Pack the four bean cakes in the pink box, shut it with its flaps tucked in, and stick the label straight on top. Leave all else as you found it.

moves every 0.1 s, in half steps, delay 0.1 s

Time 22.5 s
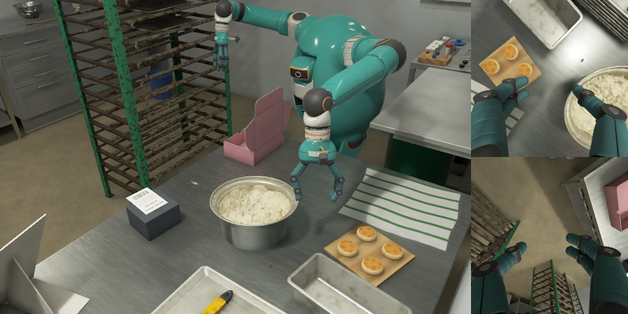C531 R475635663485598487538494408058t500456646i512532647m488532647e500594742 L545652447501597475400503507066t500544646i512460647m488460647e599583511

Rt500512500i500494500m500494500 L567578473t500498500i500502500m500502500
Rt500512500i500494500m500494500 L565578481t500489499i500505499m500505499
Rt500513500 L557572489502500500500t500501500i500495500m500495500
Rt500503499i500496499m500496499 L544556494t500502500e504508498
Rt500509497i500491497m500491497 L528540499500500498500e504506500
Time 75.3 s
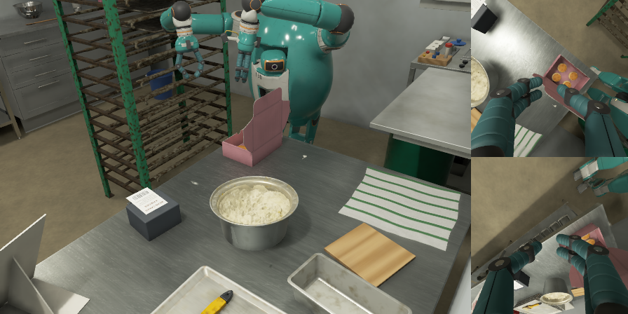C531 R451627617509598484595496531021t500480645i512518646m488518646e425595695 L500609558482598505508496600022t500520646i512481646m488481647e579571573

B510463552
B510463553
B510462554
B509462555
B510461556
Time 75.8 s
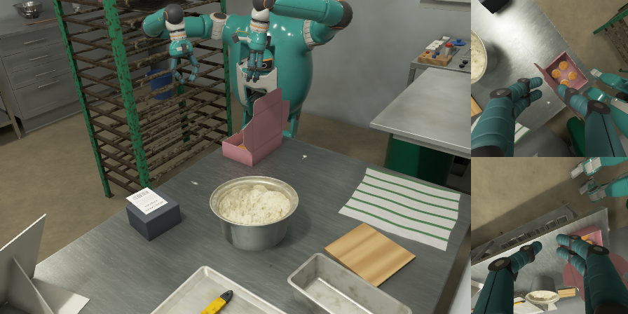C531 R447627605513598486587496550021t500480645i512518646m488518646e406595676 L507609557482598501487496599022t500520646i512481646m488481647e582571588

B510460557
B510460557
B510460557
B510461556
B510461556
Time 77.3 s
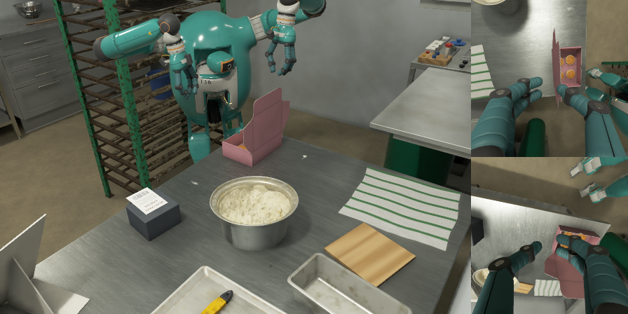C531 R453627570518598497539496592021t500480645i512518646m488518646e378595601 L530608568485598490430496571022t500520646i512481646m488481647e571571638

B509465551
B509465550
B509466549
B508467548
B508467547
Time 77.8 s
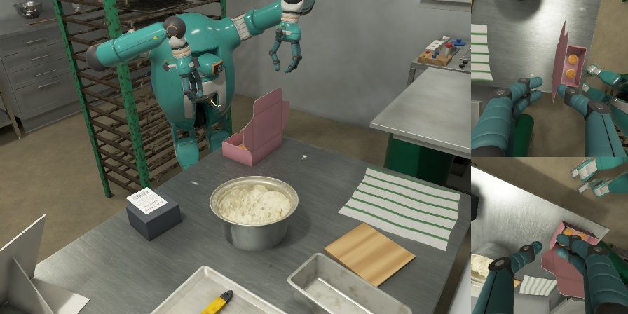C531 R459627561519598500520496598021t500480645i512518646m488518646e379595577 L535609574487598487417496556022t500520646i512481646m488481647e561571650

B508468545
B507470543
B507471541
B507472540
B506473538
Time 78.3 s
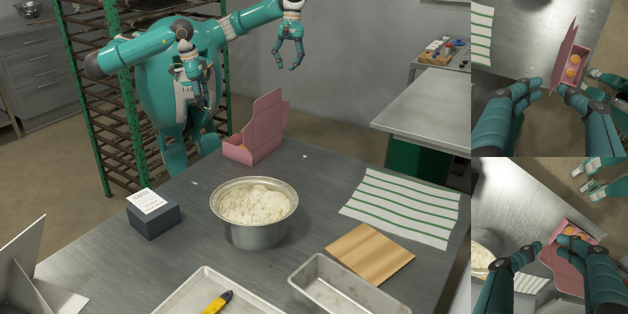C531 R466627554518598503503496600021t500480645i512518646m488518646e384595556 L538609579489598485409496541022t500520646i512481646m488481647e551571659

B506474537
B506476535
B505477532
B505478530
B505480529
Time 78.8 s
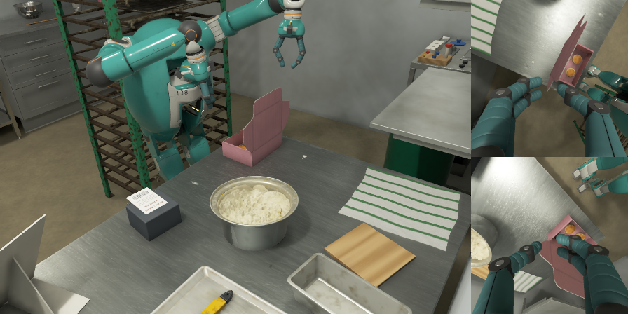C531 R472627549518598506490496599021t500480645i512518646m488518646e391595540 L540609584491598484404496529022t500520646i512481646m488481647e542571665

B504482527
B503483524
B503484522
B503486520
B503487518
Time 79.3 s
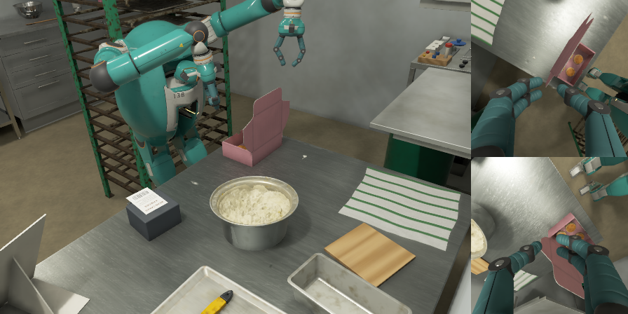C531 R477627547517598508480496598021t500480645i512518646m488518646e397595529 L541609588493598483402496519022t500520646i512481646m488481647e535571669

B503489516
B502491513
B502492510
B501494509
B501496507
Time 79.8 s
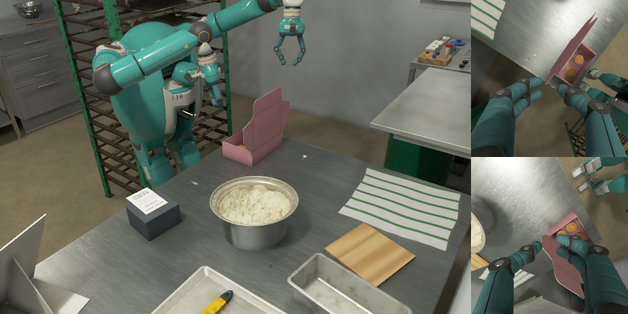C531 R479627545517598508475496597021t500480645i512518646m488518646e401595523 L542609590494598483401496514022t500520646i512481646m488481647e531571670

B501497504
hold
hold
hold
hold
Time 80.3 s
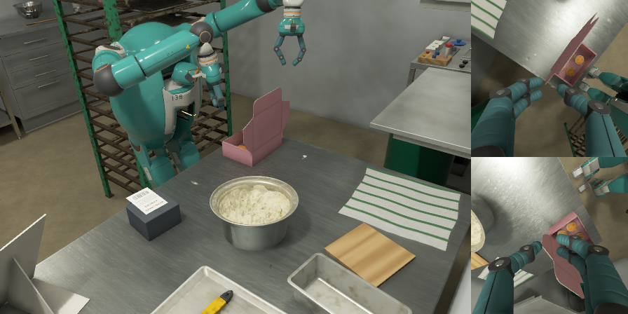C531 R480627545517598509474496596021t500480645i512518646m488518646e402595521 L542609590494598483401496513022t500520646i512481646m488481647e530571671

R514508503 L502518504
R530516506 L504540508502498500500
R550524509500498500500 L503564518502496500500
R562530509 L499580524500496500500
R566532511500498500500 L495588520
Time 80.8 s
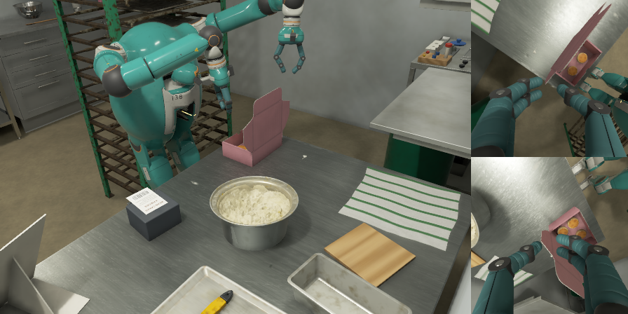C531 R488631546516598509473496596021t500480645i512518646m488518646e408596523 L542619593495598484401496511022t500520646i512481646m488481647e532574674

R564530511498498500500 L493584510
R550524509 L496566498498500500500
R532518506500498498500 L498544492
R516508503 L500520492
hold
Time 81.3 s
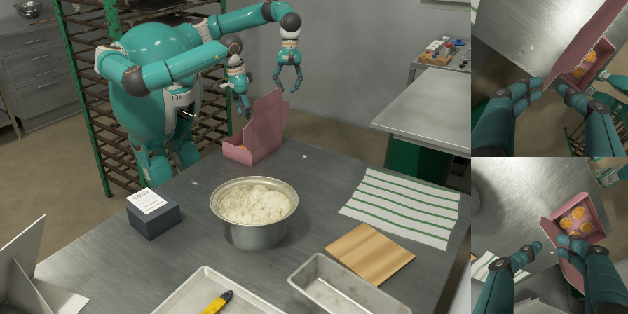C531 R501638549516598509471496596021t500480645i512518646m488518646e420599528 L541637594495598483401496511022t500520646i512481646m488481647e535582679

L500500500
hold
R500502500 L500502500
R500510500 L498510500
R500522502 L496522500e500500504
R502540502 L494542502
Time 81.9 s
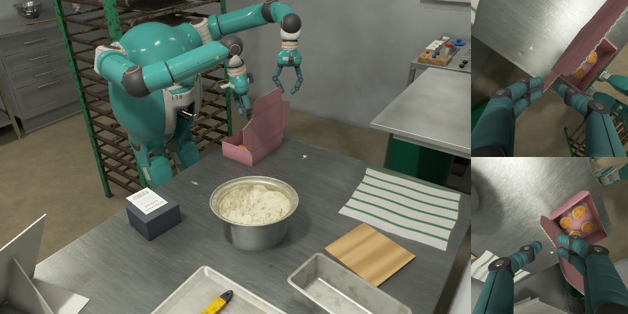C531 R501639549517598509471496596021t500480645i512518646m488518646e421600529 L541638594495598482401496511022t500520646i512481646m488481647e535583678

R504552502 L494554502
R504554502 L496558502
R502548502500502500500 L498548500498498502500
R500530504502520502500 L500530498500480504500
R502512506506538502500e500500500 L500512498502460506500
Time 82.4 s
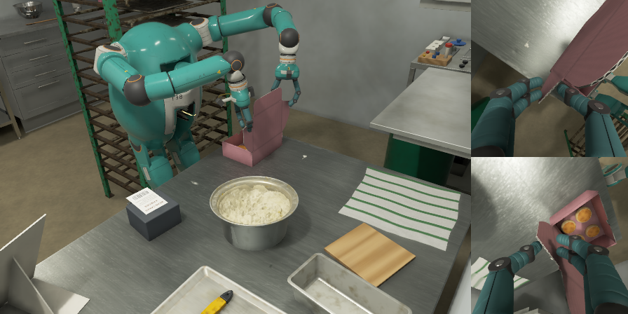C531 R502651549517598509472496596021t500480645i512518646m488518646e420607528 L540651594494598482401496510022t500520646i512481646m488481647e536588679

R500502508508550502500 L496502500502450508500
R493500510508556500500 L494500506500446508500
R491500514506556500500 L492500508498444508500
R493498514506556500500 L490498507498442508500
R495498514508558498500t500501500 L490498505498442508500m500501500e497484510
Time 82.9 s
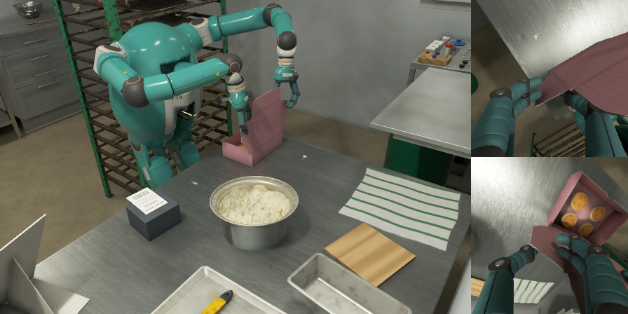C531 R501653552519598507517490598022t500479646i512518646m488519646e419608528 L539653595496598480407489465022t500520646i512481646m488480647e536587681

R495500516508558498500 L490498503498444508500
R497500518508556496500 L486498501498444508500m500502499
R501498522508554496500t500502500 L482498501496444508500t500499499m500503499
R502498530510550497500m500501501 L474498497496450508500m500504499
R508498538508542498500 L468500490498458508500
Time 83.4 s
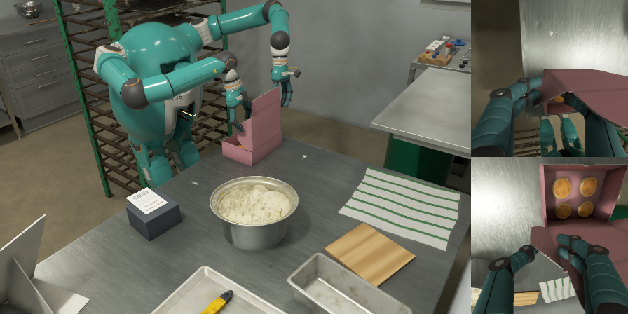C531 R500652556523597503565482574022t500479646i512518646m488518646e418609527 L535652596501597477439482422023t500520646i512481646m488478647e536584683

R516500539506528500500t500503499 L467500482498472506500m500505498
R520500535504516500500 L469500476498486504500
R519500525502508500500t500504498m500499499 L479500481500492502500t500500501m500505499
R513500515500504500500 L489500487500494502500m500505499
R508500506t500503499 L496500494i500501500
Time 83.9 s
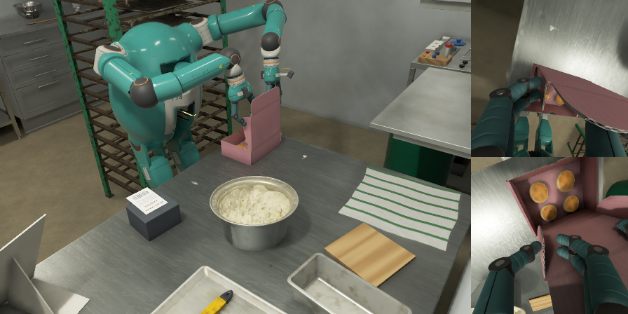C531 R504652566524597502581479555022t500479646i512518646m488519647e424609531 L528652591503597476460479411022t500520645i512480647m488481646e535583679

R502496502 L498496498
R500478500 L498482498i500502500m500502500
R500458500e500470500 L500462500i500503500
R500440500 L500446502m500501500
R498428502502504500500t500499500i500503500m500503500 L500438504500498500500t500504500i500497500m500497500e492470508
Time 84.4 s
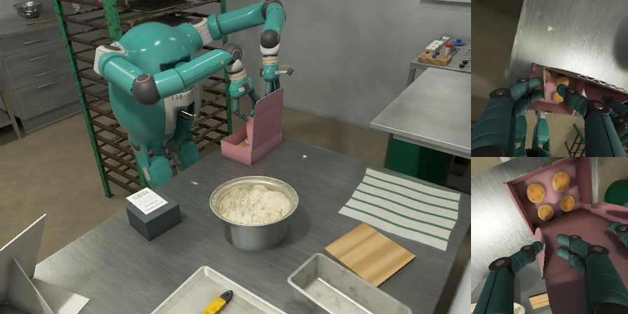C531 R505648566524597502581479555020t500481645i512518646m488518646e426606532 L527648591502597476461478410020t500520646i512481647m488483646e535581678

R488426505504518504500t500497500 L499440518502492504500t500505500i500495500m500495500e491468520
R481428511506534508500 L502446536503482510500m500494501
R487434517505548510500 L519454553503468516500
R495452520507556512500 L541464562505454520500m500497500
R511468515507560512500e525450527 L559470553505450522500
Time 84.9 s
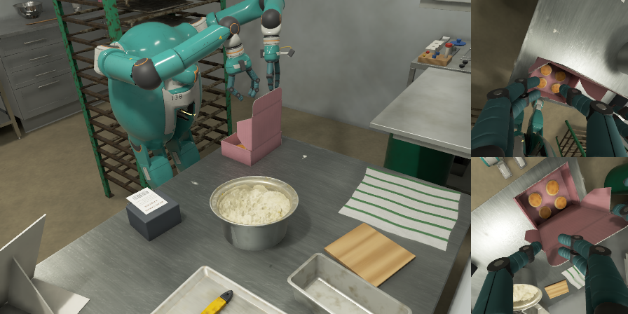C531 R502628569519598500592482534025t500479645i512521646m488521646e428594535 L528633598499597477476478406030t500524646i512477647m488478647e533574686

R526482509505562512500e530452534 L566472535505454520500
R538492504505564510500e540474542 L555478523505464514500
R544500500505562510500e544488548 L535482516504474508500
R548502496504562508500 L518488509502486504500
R550506493504560508500
